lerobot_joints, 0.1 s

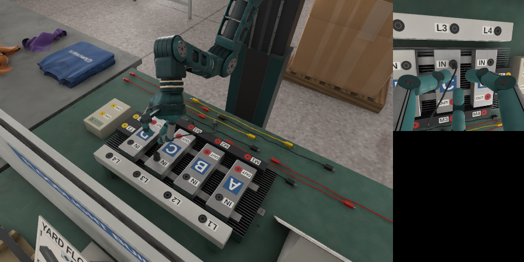R joints 6 22 105 26 -98 116, 554 -33 230, 22 -23 -95, -48 -87 10, 26, tips 0 -22 152, 18 11 152, -18 11 152. Torso joints 811. Base. Camera 890 317 769, -56 -37 -74, -57 82 3
{"j1.pos": 6.2, "j2.pos": 22.5, "j3.pos": 105.2, "j4.pos": 26.0, "j5.pos": -98.1, "j6.pos": 116.0, "grip.pos": 18, "thumb_x.pos": 0.0, "thumb_y.pos": -21.5, "thumb_z.pos": 152.4, "index_x.pos": 18.5, "index_y.pos": 10.7, "index_z.pos": 152.4, "middle_x.pos": -18.4, "middle_y.pos": 10.6, "middle_z.pos": 152.5, "t1.pos": 810.9, "forward.pos": 0.0, "left.pos": 0.0, "turn_left.pos": 0.0}

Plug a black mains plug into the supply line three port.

{"j1.pos": 2.9, "j2.pos": 19.0, "j3.pos": 110.9, "j4.pos": 23.1, "j5.pos": -102.5, "j6.pos": 101.2, "grip.pos": 18, "thumb_x.pos": 0.0, "thumb_y.pos": -22.1, "thumb_z.pos": 152.5, "index_x.pos": 19.2, "index_y.pos": 11.2, "index_z.pos": 152.7, "middle_x.pos": -19.2, "middle_y.pos": 11.2, "middle_z.pos": 152.8, "t1.pos": 810.9, "forward.pos": 0.0, "left.pos": 0.0, "turn_left.pos": 0.0}
